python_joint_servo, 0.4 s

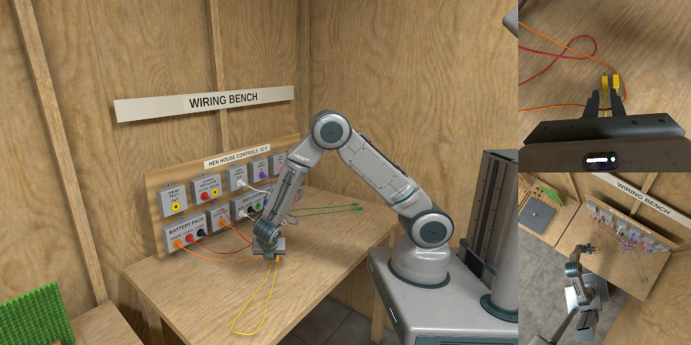R joints 3 39 1 117 -63 41 142, 511 -144 35, 2 -57 -82, -100 -1 -1, 20. Torso joints 520. Base. Camera 447 765 658, 9 -95 -31, -100 -8 -5
arm.servo_j([0.051, 0.682, 0.017, 2.035, -1.093, 0.712, 2.481])
arm.gripper.move(0.020)
torso.move(0.520)
base.move(0.000, 0.000, 0.000)

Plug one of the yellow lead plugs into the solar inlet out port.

arm.servo_j([0.041, 0.703, 0.010, 2.032, -1.105, 0.701, 2.505])
